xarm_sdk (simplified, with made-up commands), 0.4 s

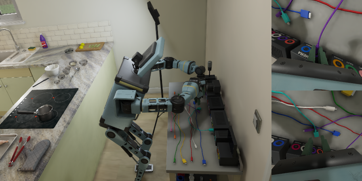R 551 74 75, 12 8 -99, -55 84 0, 27. L 618 245 48, 12 -35 -93, 0 94 -35, 11. Base. Camera 411 -1521 1239, -18 83 -53, 98 14 -13
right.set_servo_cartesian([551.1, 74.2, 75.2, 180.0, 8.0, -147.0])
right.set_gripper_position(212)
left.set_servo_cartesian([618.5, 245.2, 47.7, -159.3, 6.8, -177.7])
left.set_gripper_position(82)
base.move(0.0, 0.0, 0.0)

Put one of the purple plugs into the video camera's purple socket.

right.set_servo_cartesian([554.0, 74.3, 72.6, 179.9, 7.9, -147.2])
left.set_servo_cartesian([635.9, 245.1, 45.7, -158.8, 11.6, -175.6])
left.set_gripper_position(0)
base.move(0.3, 0.0, 0.0)
